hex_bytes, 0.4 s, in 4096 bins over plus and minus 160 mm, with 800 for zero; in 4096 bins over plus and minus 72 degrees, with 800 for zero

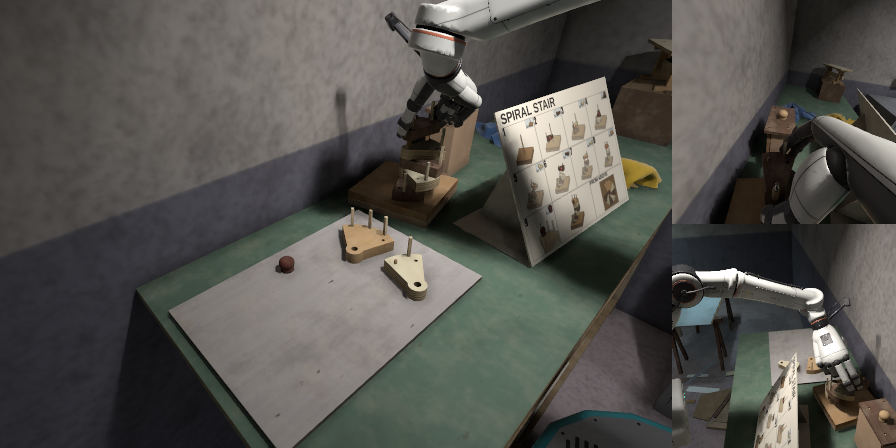R 193 315 863, -25 89 38, 81 -2 59, 93, tips 21 10 177, 34 124 178, 9 124 178, -15 61 79, -31 60 72. Base. Camera 1349, 0 56 83, 100 1 0

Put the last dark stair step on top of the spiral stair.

77A7F68F88008008006EE800800800800800800800800800800800800800800800800800800
